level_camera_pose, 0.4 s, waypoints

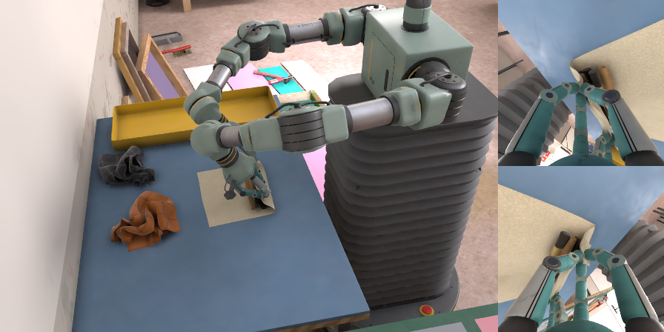R -44 911 1177, 52 85 8, 84 -52 14, 3, tips 0 -3 147, 9 8 147, -11 7 142. L -15 912 1032, 51 86 8, -83 52 -22, 2, tips 0 6 148, 8 -6 148, -9 -6 147. Base. Camera 961, -3 62 78, 100 5 0
R489728544552585508584448514003t500500500i500500500m500500500 L496728508551586508417552478002t500500500i500500500m500500500 B500500500

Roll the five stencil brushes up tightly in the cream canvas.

R488728544554584509583445514004t500516490i480485486m506496496 L495729508553584509418554479013t500481488i478514483m521512485
